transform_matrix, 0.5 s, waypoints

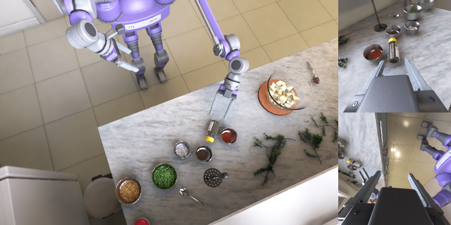R 500 -171 275, 0 50 -87, -100 0 0, 80. L 786 122 62, 55 -53 -64, -69 -72 0, 58. Camera 994 -209 1008, -30 12 -95, 37 93 0
right matrix: 0.002 -1.000 0.002 0.500 -0.866 -0.001 0.500 -0.171 -0.500 -0.003 -0.866 0.275; gripper: 0.080
left matrix: 0.465 -0.690 0.555 0.786 -0.445 -0.724 -0.527 0.122 0.765 -0.001 -0.644 0.062; gripper: 0.058

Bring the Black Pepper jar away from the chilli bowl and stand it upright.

right matrix: 0.002 -1.000 0.002 0.500 -0.866 -0.001 0.500 -0.171 -0.500 -0.003 -0.866 0.276
left matrix: 0.465 -0.690 0.555 0.810 -0.445 -0.724 -0.527 0.100 0.766 -0.001 -0.643 0.034
